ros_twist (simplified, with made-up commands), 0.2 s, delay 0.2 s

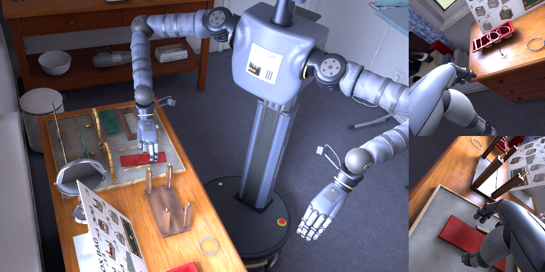R 430 -240 47, 0 0 -100, 63 77 0, 68, tips 15 5 124, 23 88 126, 6 88 125, -10 40 66, -21 39 60. L 461 420 223, 0 0 -100, -99 17 0, 96, tips 15 12 123, 21 -106 124, 4 -106 125, -13 -107 122, -28 -104 102. Base. Camera 1311 552 1202, -63 -40 -67, -60 79 9

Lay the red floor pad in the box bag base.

right_twist: {linear: {x: -0.004, y: 0.003, z: -0.056}, angular: {x: 0.00, y: 0.00, z: 0.00}}
right_gripper: {position: 0.068}
right_thumb: {thumb_x: 0.000, thumb_y: 0.000, thumb_z: 0.000}
right_index: {index_x: 0.000, index_y: 0.000, index_z: 0.000}
right_middle: {middle_x: 0.000, middle_y: 0.000, middle_z: 0.000}
right_ring: {ring_x: 0.000, ring_y: 0.000, ring_z: 0.000}
right_little: {little_x: 0.000, little_y: 0.000, little_z: 0.000}
left_twist: {linear: {x: 0.000, y: 0.000, z: 0.000}, angular: {x: 0.00, y: 0.00, z: 0.00}}
left_gripper: {position: 0.096}
left_thumb: {thumb_x: 0.000, thumb_y: 0.000, thumb_z: 0.000}
left_index: {index_x: 0.000, index_y: 0.000, index_z: 0.000}
left_middle: {middle_x: 0.000, middle_y: 0.000, middle_z: 0.000}
left_ring: {ring_x: 0.000, ring_y: 0.000, ring_z: 0.000}
left_little: {little_x: 0.000, little_y: 0.000, little_z: 0.000}
cmd_vel: {linear: {x: 0.000, y: 0.000}, angular: {z: 0.00}}
